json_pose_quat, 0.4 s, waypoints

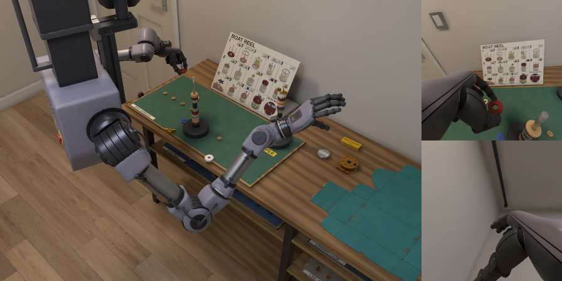R 684 -318 495, 92 -36 -18, 16 -9 98, 96, tips 15 -12 123, 26 105 124, 5 106 125, -16 106 122, -40 102 103. L 488 424 289, 23 -38 -89, -76 -64 8, 13, tips 14 -27 124, 22 -65 125, 5 -45 63, -12 -42 56, -28 -39 51. Base. Camera -134 -1170 1369, 32 68 -66, 90 -44 -1
{"right": {"position": [0.684, -0.318, 0.495], "rotation": [0.524, 0.640, 0.427, 0.365], "gripper": 0.096, "thumb": [0.015, -0.012, 0.123], "index": [0.026, 0.105, 0.124], "middle": [0.005, 0.106, 0.125], "ring": [-0.016, 0.106, 0.122], "little": [-0.040, 0.102, 0.103]}, "left": {"position": [0.488, 0.424, 0.289], "rotation": [0.131, 0.886, -0.402, 0.190], "gripper": 0.013, "thumb": [0.014, -0.027, 0.124], "index": [0.022, -0.065, 0.125], "middle": [0.005, -0.045, 0.063], "ring": [-0.012, -0.042, 0.056], "little": [-0.028, -0.039, 0.051]}, "base": [0.000, 0.000, 0.000]}

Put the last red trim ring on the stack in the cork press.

{"left": {"position": [0.491, 0.366, 0.315], "rotation": [0.139, 0.868, -0.427, 0.213], "gripper": 0.000, "thumb": [0.016, -0.041, 0.120], "index": [0.021, -0.051, 0.121], "middle": [0.005, -0.044, 0.063], "ring": [-0.011, -0.041, 0.057], "little": [-0.027, -0.039, 0.051]}}
